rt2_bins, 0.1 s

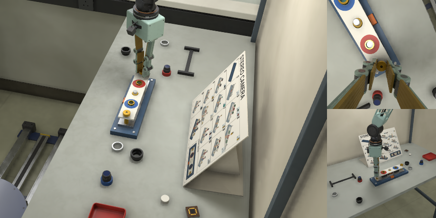R 641 435 892, 0 0 -100, -80 60 0, 25. Base. Camera 889 -829 1851, -9 74 -67, 98 19 8

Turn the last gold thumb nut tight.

0 128 128 128 128 128 126 203 128 128 128
